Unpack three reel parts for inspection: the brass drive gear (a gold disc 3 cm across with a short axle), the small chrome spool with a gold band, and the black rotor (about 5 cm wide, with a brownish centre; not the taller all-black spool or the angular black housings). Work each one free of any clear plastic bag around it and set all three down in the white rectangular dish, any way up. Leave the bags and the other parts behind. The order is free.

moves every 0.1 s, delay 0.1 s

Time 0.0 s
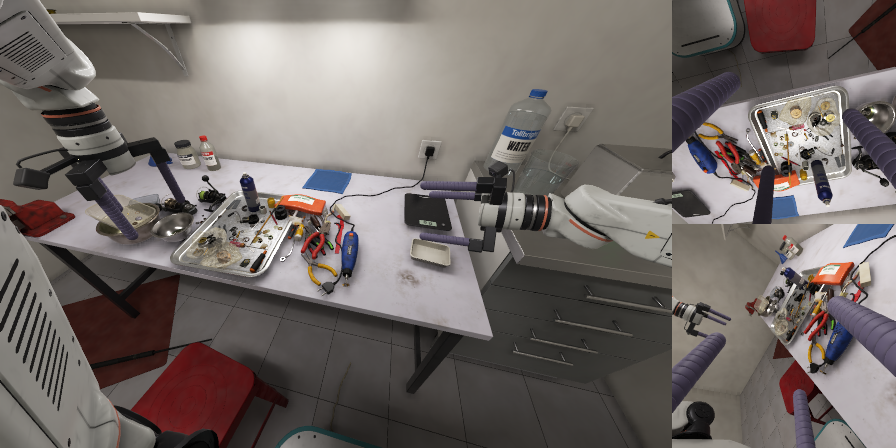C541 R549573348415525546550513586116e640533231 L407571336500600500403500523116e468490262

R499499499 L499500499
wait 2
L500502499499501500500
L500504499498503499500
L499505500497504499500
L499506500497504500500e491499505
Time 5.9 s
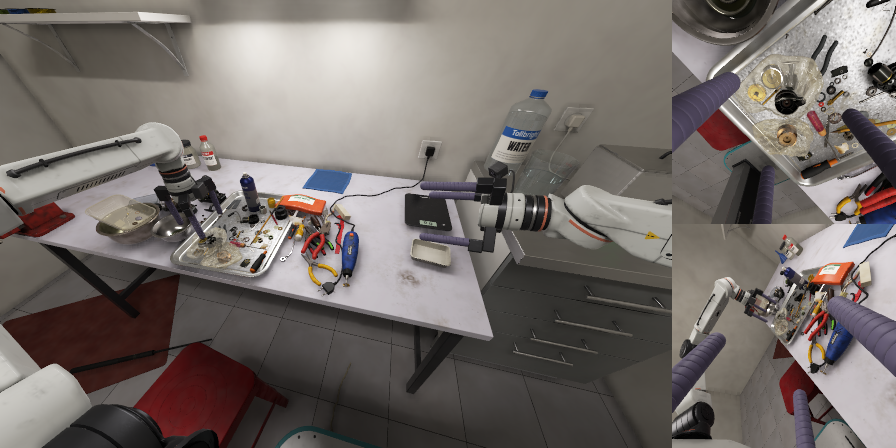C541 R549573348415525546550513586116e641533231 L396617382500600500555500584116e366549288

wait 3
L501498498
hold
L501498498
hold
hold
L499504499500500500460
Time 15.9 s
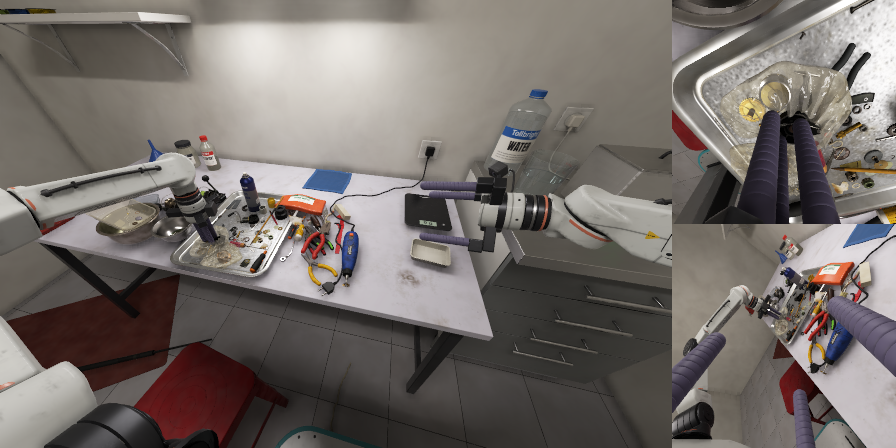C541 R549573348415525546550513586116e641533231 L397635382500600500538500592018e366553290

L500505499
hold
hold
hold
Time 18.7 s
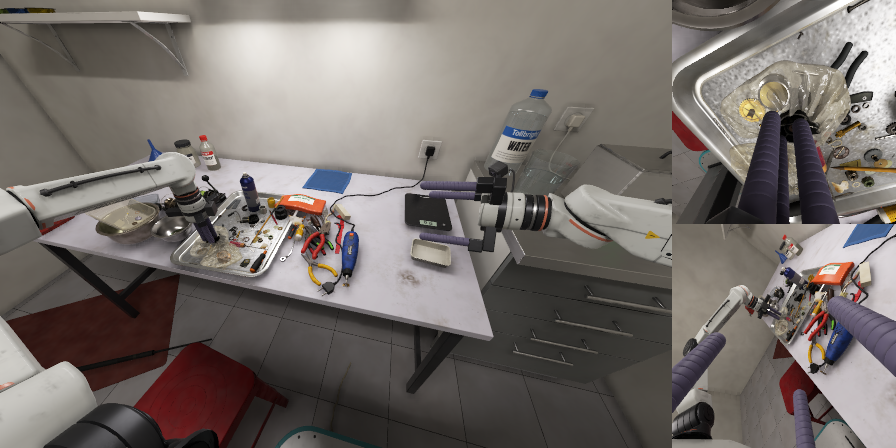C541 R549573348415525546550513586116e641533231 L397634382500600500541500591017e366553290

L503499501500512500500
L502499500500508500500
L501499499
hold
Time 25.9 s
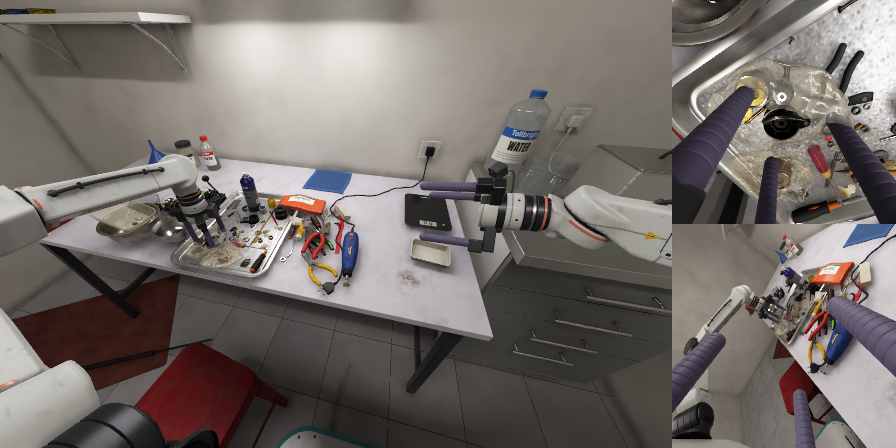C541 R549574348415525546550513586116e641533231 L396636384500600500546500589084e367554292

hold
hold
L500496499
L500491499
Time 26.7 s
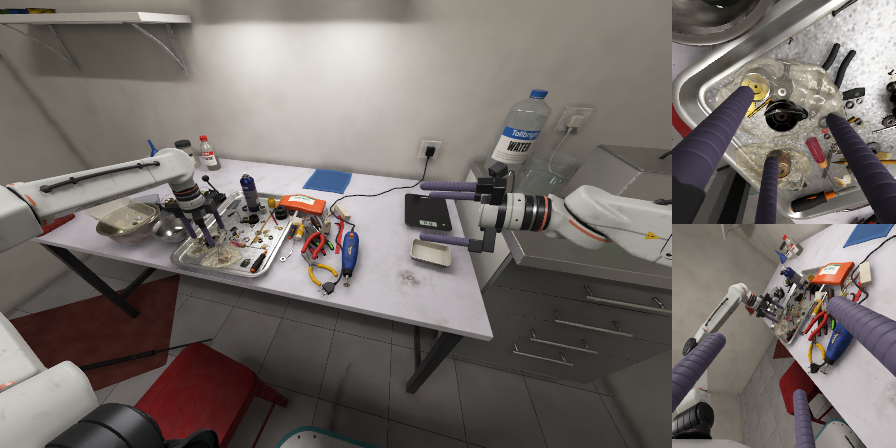C541 R549574348415525546550513586116e641533231 L396632384500600500546500589084e367553291

hold
hold
L498498501500496500460
L497497504500493500460
L497496505500492500460
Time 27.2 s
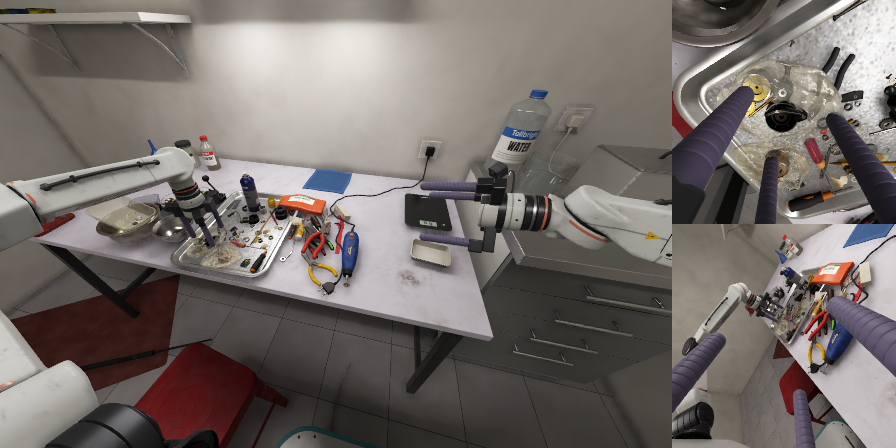C541 R549574348415525546550513586116e641533231 L396632385500600500542500591081e367552291

L497497505500493500460e504499505
L498498502500496500472
hold
hold
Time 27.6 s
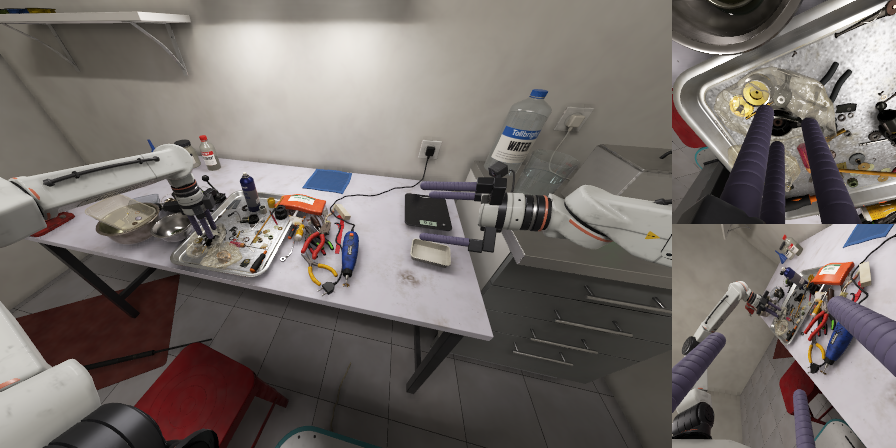C541 R549573348415525546550513586116e641533231 L395631386500600499535500594023e368551293

hold
hold
hold
L501500497501493500500
L501502494501487500500
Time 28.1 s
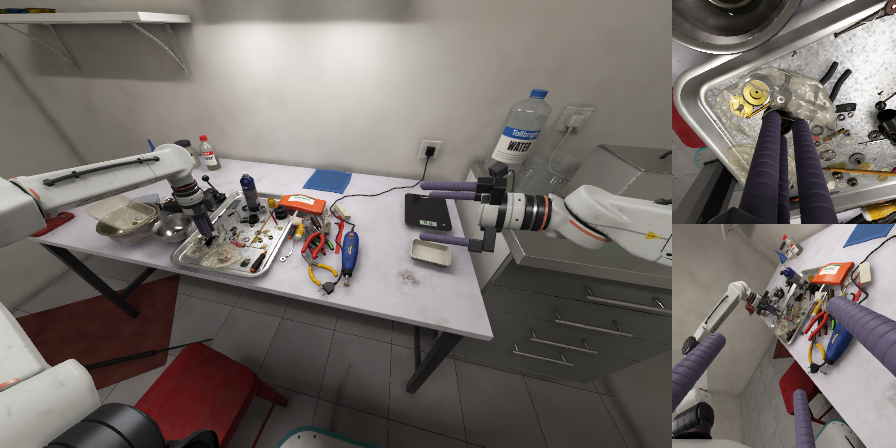C541 R549573348415525546550513586116e641533231 L395631386500600500534500594016e368551293

L500504494500488500500
L501504497500493500500
L501505499
L500504499
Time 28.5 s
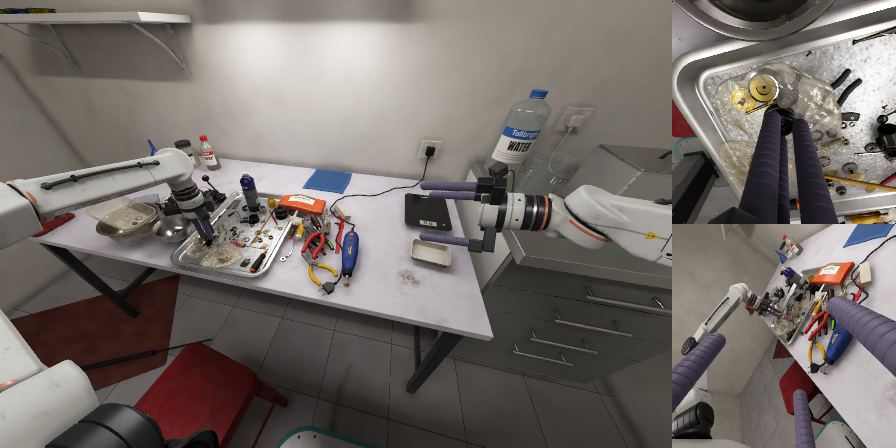C541 R549573348415525546550513586116e641533231 L395633385500600500520500598016e368551292

L499502500
L499500502
L499498503
L499498503
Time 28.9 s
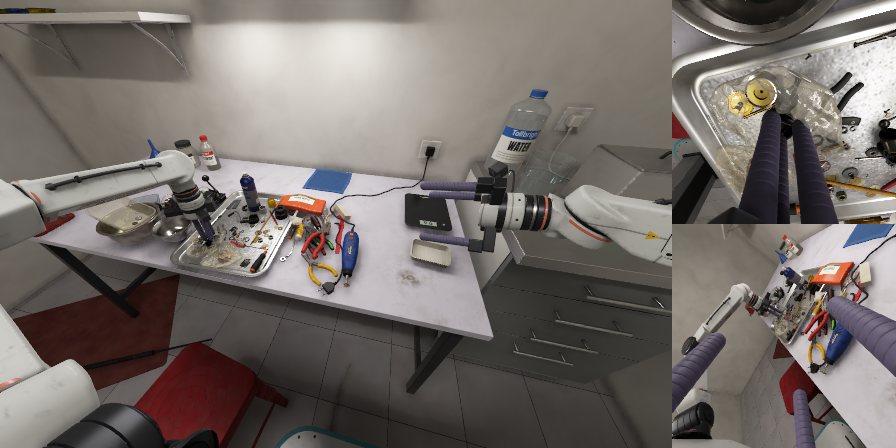C541 R549573348415525546550513586116e641533231 L394634386500600500520500598016e368551292

hold
hold
hold
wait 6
L500501499
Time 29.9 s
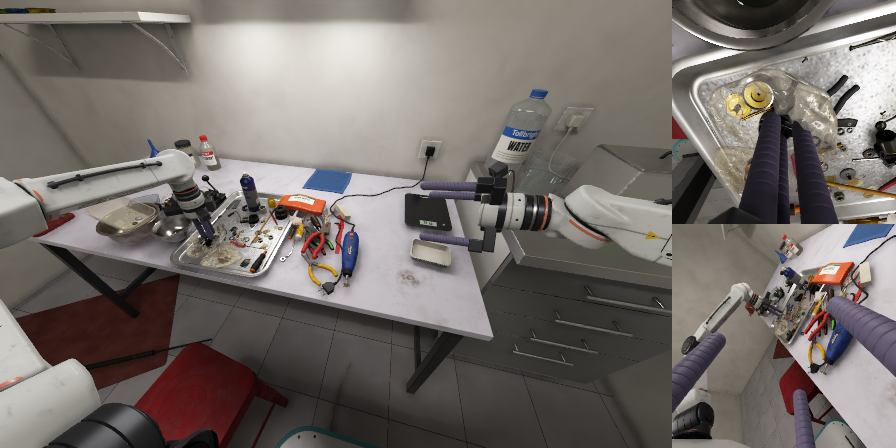C541 R549573348415525546550513586116e641533231 L394634387500600500520500598016e369551293

L500504499
L500505499
L500504499
L501504499
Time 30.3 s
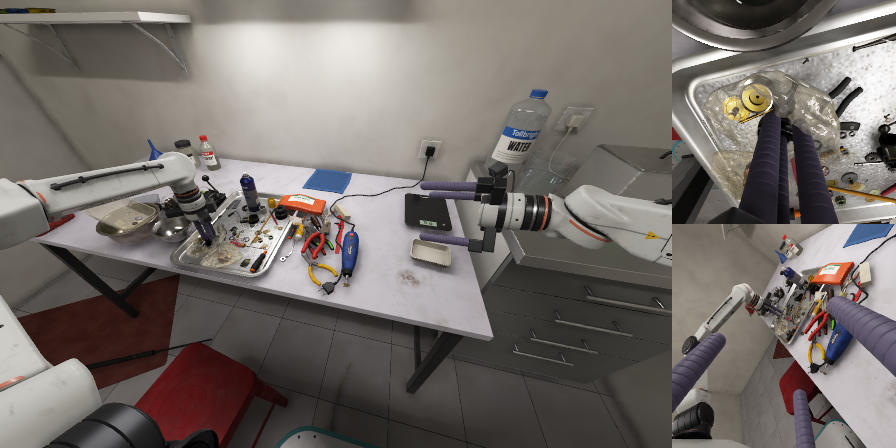C541 R549573348415525546550513586116e641533231 L394636387500600500520500598016e369551293

L501504498
hold
hold
L500500499
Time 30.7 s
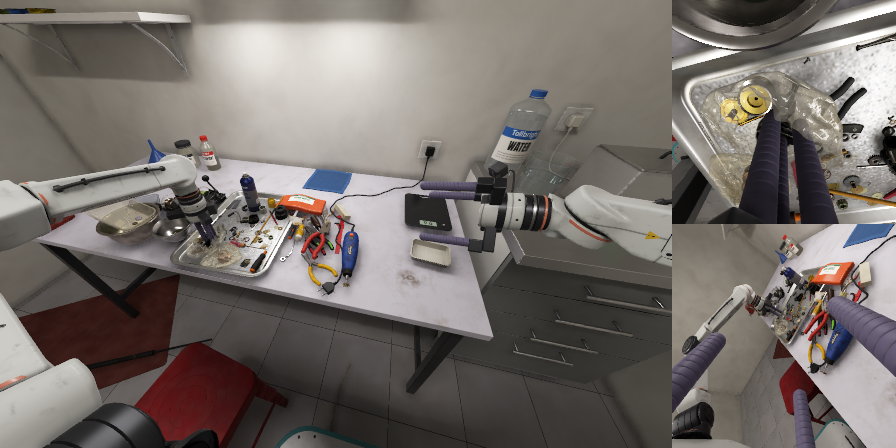C541 R549573348415525546550513586116e641533231 L394638387500600500520500598016e369552294

hold
hold
L500500499500500500492
L500500499500500500492
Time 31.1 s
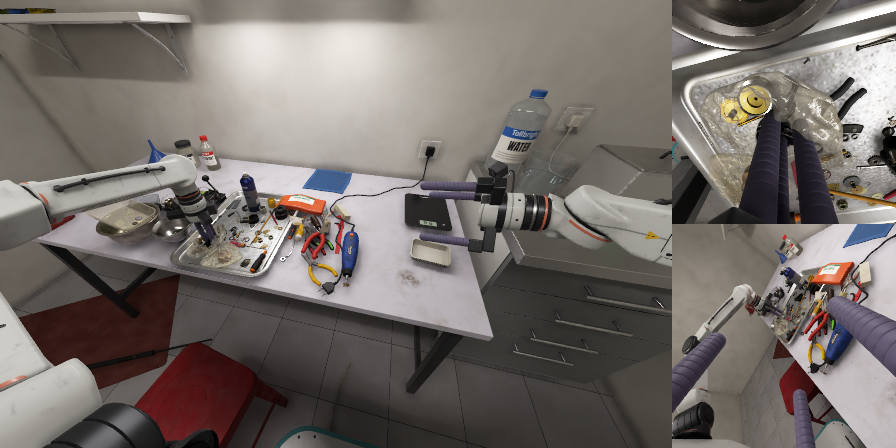C541 R549573348415525546550513586116e641533231 L394638387500600500520500598016e369552294

L500500499500500500492
L500500499500500500495
L500500499500500500495
L500500499500500500495
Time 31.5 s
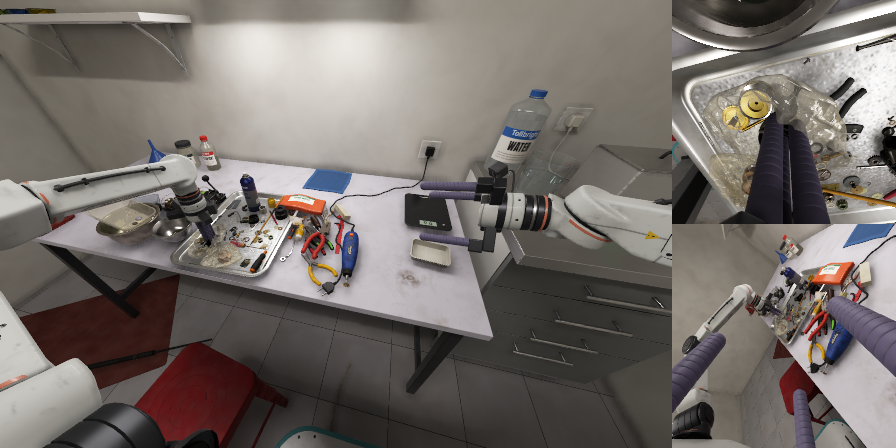C541 R549573348415525546550513586116e641533231 L394638387500600500520500598009e369552294

L500500499500500500495
hold
hold
L500498498
L500495498
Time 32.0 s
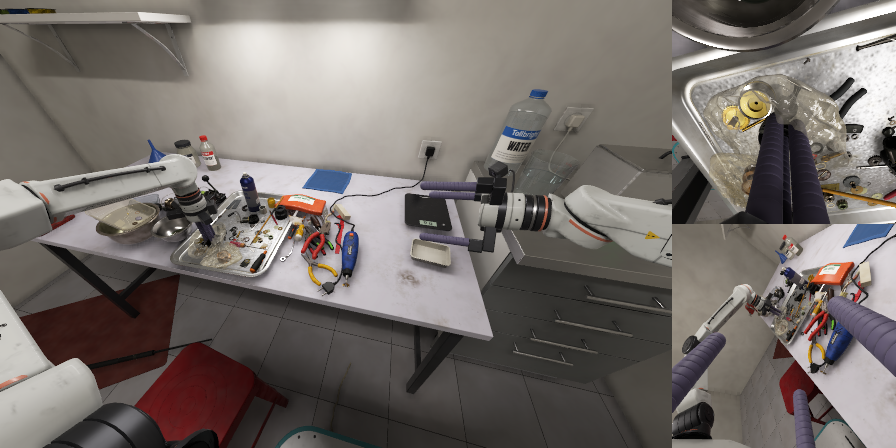C541 R549573348415525546550513586116e641533231 L394638387500600500520500598009e369552294

L500493498
L500492497
L500491497
L500489498
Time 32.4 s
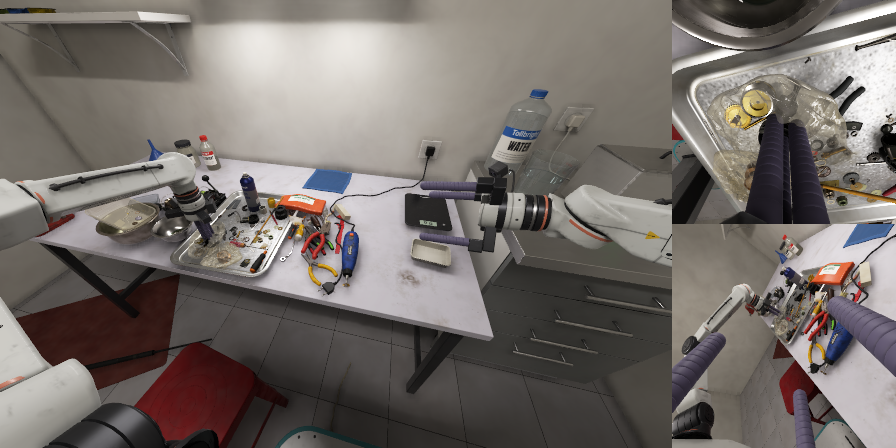C541 R549573348415525546550513586116e641533231 L394636386500600500520500598009e368551293

L500489498
L501488499
L501488499
L500488499e501499501
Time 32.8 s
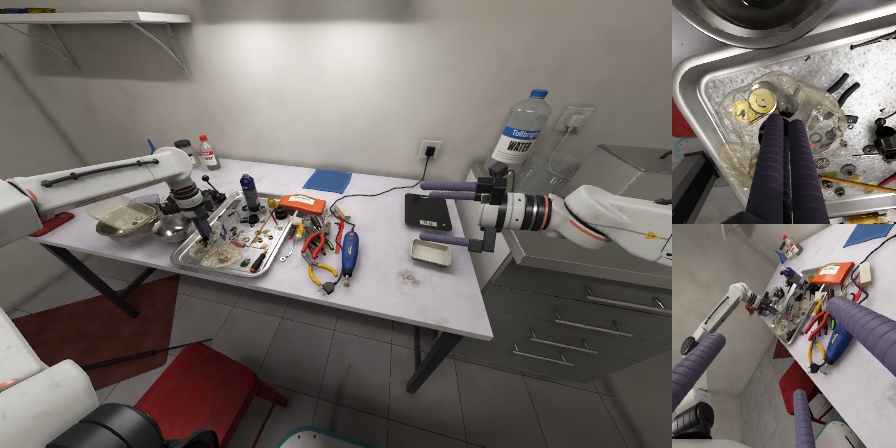C541 R549573348415525546550513586116e641533231 L394632386500600500520500598009e368550292

hold
L500497498
hold
hold
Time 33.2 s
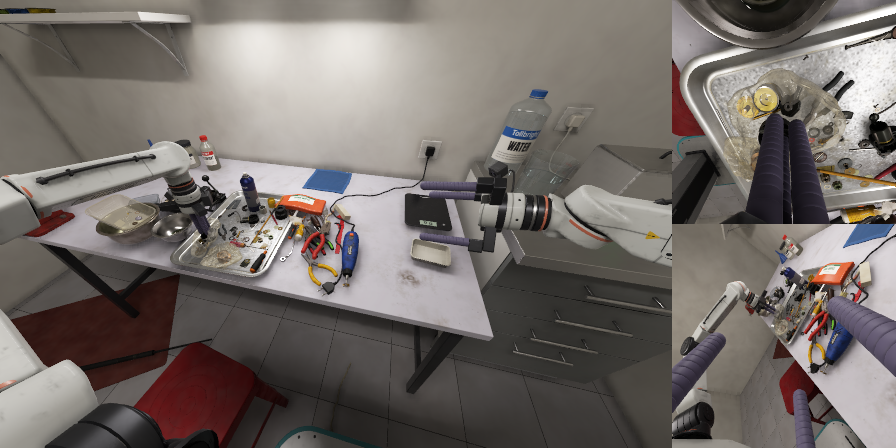C541 R549573348415525546550513586116e641533231 L394629386500600500520500598009e368550292

hold
hold
L500497499500500507500
L500496499500500514500
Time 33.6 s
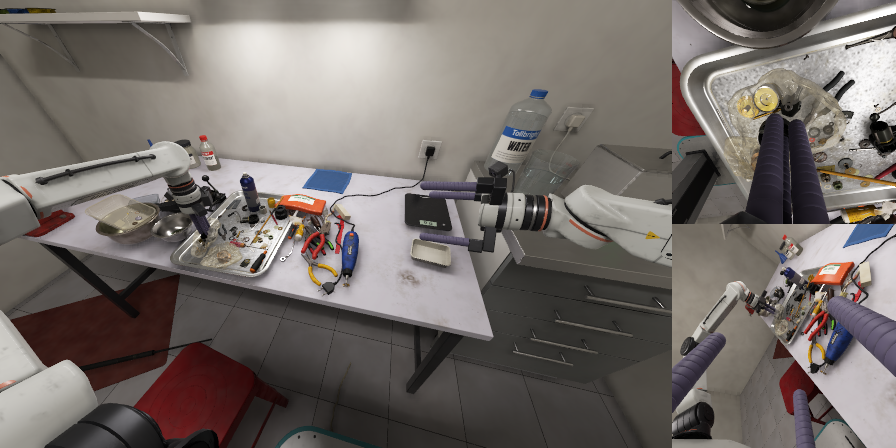C541 R549573348415525546550513586116e641533231 L394629386500600500520500598009e368550291

L500496500500500518500
L500496499499500518500
L499496499499500517500
L500496499500500517500e523484516
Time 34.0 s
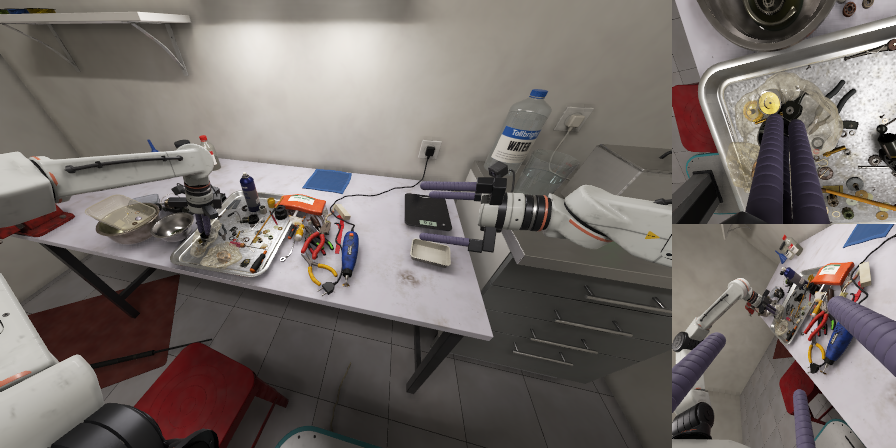C541 R549573348415525546550513586116e641533231 L393628386473596499519506598009e375541296

L500496499500500517500
L500496499500500517500
L501496499499500517500
L501496499499500517500
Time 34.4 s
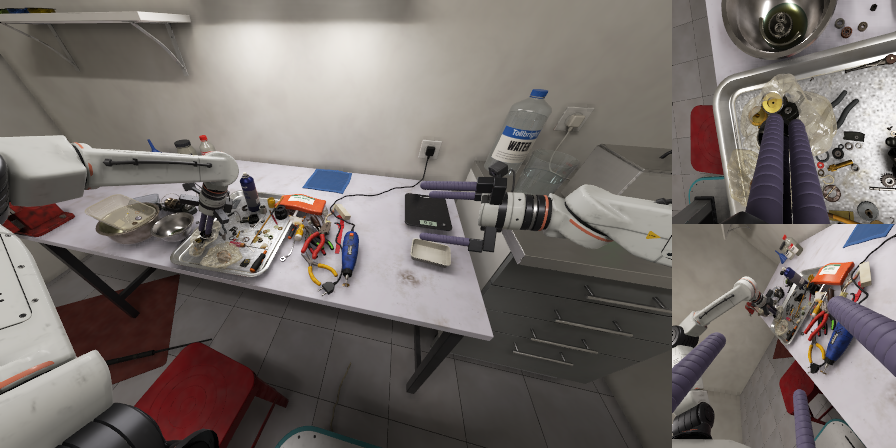C541 R549573348415525546550513586116e641533231 L393627386450586499516511598009e386534303

L501497499500500517500
L501497499500500517500e532495520
L502497499499500517500
L502497499499500516500
